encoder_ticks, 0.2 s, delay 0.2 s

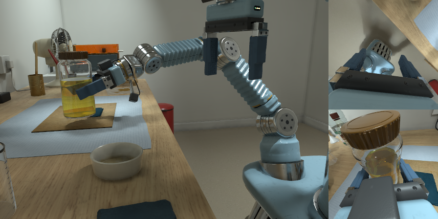R joints -11 33 14 73 -58 17 34, 760 -45 100, 89 30 -34, 32 -95 0, 86. L joints -14 12 14 63 -22 114 -130, 424 203 167, 0 0 -100, 50 -87 0, 94. Torso joints 250. Camera 620 673 221, -13 -96 -25, -99 14 -2
1921,2422,2203,2879,1389,2236,2437,86,1884,2179,2202,2760,1792,3348,570,94,250

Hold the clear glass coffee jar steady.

1933,2355,2209,2979,1392,2192,2437,76,1885,2178,2202,2762,1793,3347,570,94,250
